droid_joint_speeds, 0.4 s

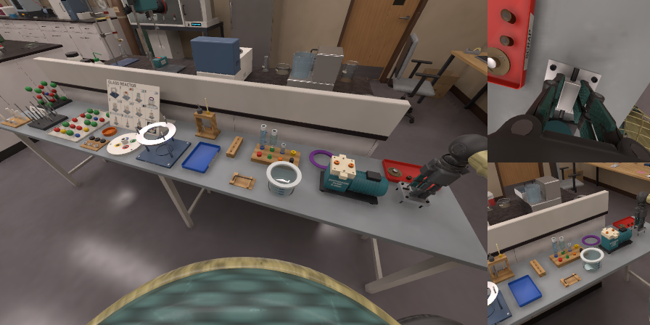R joints 149 98 31 102 -98 -91 -63, 550 -730 85, 0 0 -100, -94 33 0, 28. Torso joints 623. Base. Head 0 46. Camera 131 -29 695, 70 2 -72, 0 -100 -2

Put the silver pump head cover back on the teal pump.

[0.08, -0.11, 0.29, 0.08, 0.17, -0.36, 0.11, 0.87, 0.000, 0.000, 0.000, 0.000, 0.00, 0.00]
